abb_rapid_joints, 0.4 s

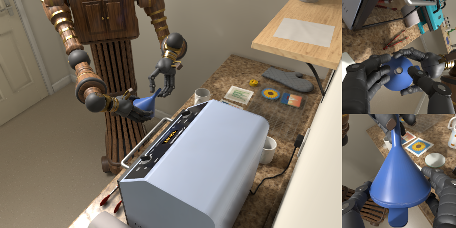R joints 49 -15 45 47 -105 11, 608 101 205, -35 76 -55, 94 28 -20, 104, tips 0 -60 146, 23 50 147, 0 62 146, -23 43 148. L joints 16 13 120 -141 87 -55, 600 175 276, 62 -47 -63, 6 -77 64, 32, tips 0 26 145, 23 -24 147, 0 -24 147, -23 -25 147. Torso joints 931. Camera 1566 33 1000, -74 15 -66, 21 98 -2
T_ROB_R: MoveAbsJ [49.2,-15.0,45.5,47.4,-104.8,11.1], vmax, fine, tool0;
T_ROB_R: g_MoveTo 104.2;
T_ROB_R: Set_thumb [0.0,-59.7,145.5];
T_ROB_R: Set_index [23.0,49.6,147.3];
T_ROB_R: Set_middle [0.0,62.3,145.7];
T_ROB_R: Set_ring [-23.0,43.0,147.6];
T_ROB_L: MoveAbsJ [15.5,13.0,120.0,-140.6,87.4,-54.5], vmax, fine, tool0;
T_ROB_L: g_MoveTo 32.0;
T_ROB_L: Set_thumb [0.0,25.6,145.2];
T_ROB_L: Set_index [23.0,-23.9,146.9];
T_ROB_L: Set_middle [0.0,-24.1,146.8];
T_ROB_L: Set_ring [-23.0,-24.5,147.2];
Set_torso [930.8];

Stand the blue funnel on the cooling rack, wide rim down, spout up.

T_ROB_R: g_MoveTo 89.5;
T_ROB_R: Set_thumb [0.0,-40.9,146.5];
T_ROB_R: Set_index [23.0,43.0,147.2];
T_ROB_R: Set_middle [0.0,40.3,147.6];
T_ROB_R: Set_ring [-23.0,43.3,147.3];
T_ROB_L: MoveAbsJ [15.7,13.1,119.1,-139.8,87.0,-54.9], vmax, fine, tool0;
T_ROB_L: g_MoveTo 20.6;
T_ROB_L: Set_thumb [0.0,19.6,145.2];
T_ROB_L: Set_index [23.0,-17.9,146.9];
T_ROB_L: Set_middle [0.0,-19.1,146.8];
T_ROB_L: Set_ring [-23.0,-17.4,147.2];
